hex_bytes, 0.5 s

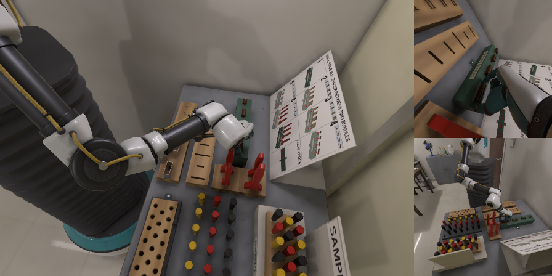R 138 660 447, 32 94 -7, 14 2 99, 35, tips 15 12 124, 15 79 125, 6 45 63, -10 43 56, -22 42 51. Base. Camera 704, 2 81 58, 100 -3 0

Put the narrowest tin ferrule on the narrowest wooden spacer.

7B37F97268008008008F58007D58017FD8458018007F68768027DF8587F77EE839800800800
